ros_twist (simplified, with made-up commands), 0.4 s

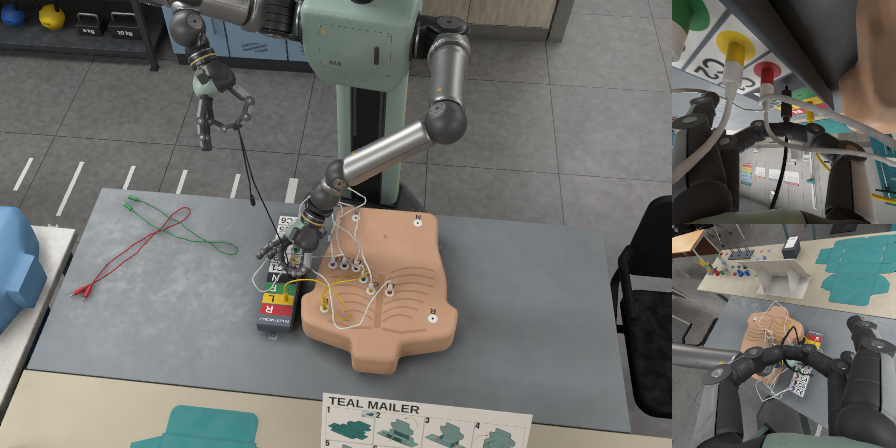R 614 -148 533, 54 57 -62, 53 -80 -28, 0, tips 0 -9 130, 23 77 145, 0 4 132, -23 78 146. L 674 -58 85, 61 -32 -72, 52 85 6, 0, tips 0 10 128, 23 -78 145, 0 -4 130, -23 -79 145. Base. Camera 1546 329 1571, -57 -16 -81, -25 97 -2

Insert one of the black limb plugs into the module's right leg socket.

right_twist: {linear: {x: -0.001, y: 0.000, z: 0.000}, angular: {x: 0.00, y: 0.00, z: 0.00}}
right_gripper: {position: 0.000}
right_thumb: {thumb_x: 0.000, thumb_y: 0.000, thumb_z: 0.000}
right_index: {index_x: 0.000, index_y: 0.000, index_z: 0.000}
right_middle: {middle_x: 0.000, middle_y: 0.000, middle_z: 0.000}
right_ring: {ring_x: 0.000, ring_y: 0.000, ring_z: 0.000}
left_twist: {linear: {x: -0.002, y: 0.001, z: -0.022}, angular: {x: 0.00, y: 0.00, z: 0.00}}
left_gripper: {position: 0.000}
left_thumb: {thumb_x: 0.000, thumb_y: -0.010, thumb_z: -0.007}
left_index: {index_x: 0.000, index_y: 0.004, index_z: 0.001}
left_middle: {middle_x: 0.000, middle_y: 0.010, middle_z: -0.011}
left_ring: {ring_x: 0.000, ring_y: 0.003, ring_z: -0.001}
cmd_vel: {linear: {x: 0.000, y: 0.000}, angular: {z: 0.000}}
